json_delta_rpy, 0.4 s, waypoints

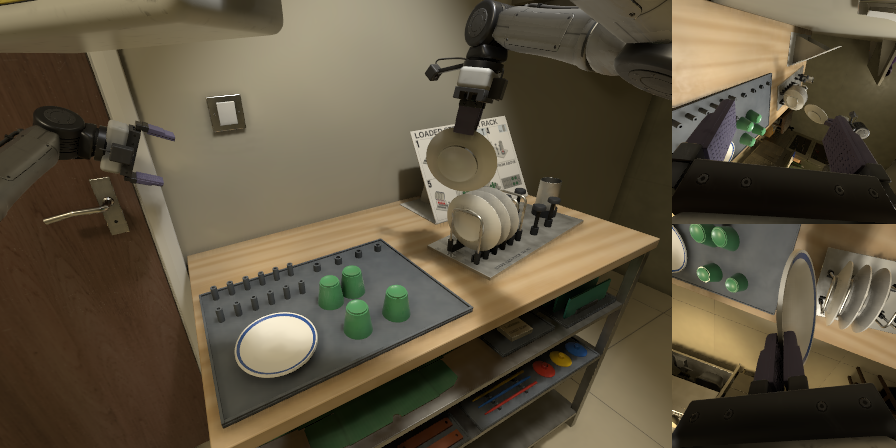R 404 -377 343, -11 17 -98, 92 -35 -16, 5. L 276 248 310, 65 -61 -45, 24 -39 89, 94. Base. Camera -296 -303 474, 86 25 -45, 25 -97 -6

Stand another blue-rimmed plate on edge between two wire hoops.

{"right": {"position": {"x": 0.2, "y": -0.1, "z": 0.5}, "rotation": {"roll": 0.0, "pitch": -0.1, "yaw": 0.0}, "grip": 0.00}, "left": {"position": {"x": 0.3, "y": -0.2, "z": 0.1}, "rotation": {"roll": 0.3, "pitch": 0.2, "yaw": 0.0}}, "base": {"forward": 24.1, "left": -28.6, "turn_left": 0.0}}
